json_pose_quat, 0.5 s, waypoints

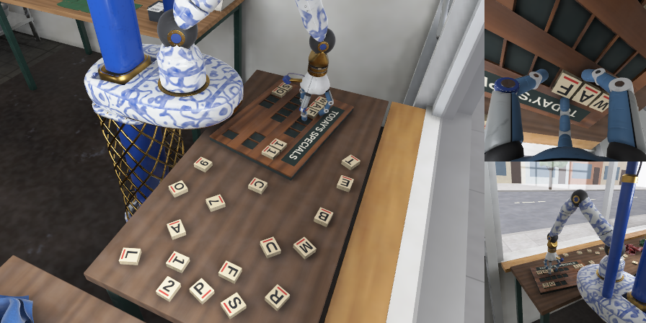R 425 188 31, -1 2 -100, 19 98 2, 58, tips 0 -38 147, 33 19 146, -30 16 145. Base. Camera 658 -837 777, -31 65 -69, 90 43 0
{"arm": {"position": [0.425, 0.188, 0.031], "rotation": [0.007, -0.094, -0.996, -0.010], "gripper": 0.058, "thumb": [0.000, -0.038, 0.147], "index": [0.033, 0.019, 0.146], "middle": [-0.030, 0.016, 0.145]}, "base": [0.000, 0.000, 0.000]}

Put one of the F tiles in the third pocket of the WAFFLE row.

{"arm": {"position": [0.425, 0.180, 0.051], "rotation": [0.008, -0.094, -0.996, -0.009], "gripper": 0.066, "thumb": [0.000, -0.039, 0.147], "index": [0.034, 0.019, 0.146], "middle": [-0.036, 0.022, 0.147]}}
